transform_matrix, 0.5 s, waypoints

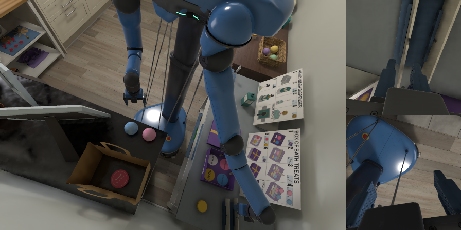R 226 -79 135, 0 0 -100, 68 -73 0, 94. L 302 749 66, -1 -1 -100, 50 -87 0, 26. Base. Camera 530 325 1003, -41 -19 -90, -62 77 12
right matrix: 0.732 0.681 0.000 0.226 0.681 -0.732 0.002 -0.079 0.002 -0.002 -1.000 0.135; gripper: 0.094
left matrix: 0.868 0.497 -0.008 0.302 0.496 -0.868 -0.006 0.749 -0.010 0.001 -1.000 0.066; gripper: 0.026
base: 0.000 0.000 0.000

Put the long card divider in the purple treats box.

right matrix: 0.732 0.681 0.000 0.226 0.681 -0.732 0.002 -0.079 0.001 -0.002 -1.000 0.135
left matrix: 0.868 0.496 -0.007 0.302 0.496 -0.868 -0.004 0.750 -0.008 0.000 -1.000 0.058; gripper: 0.021
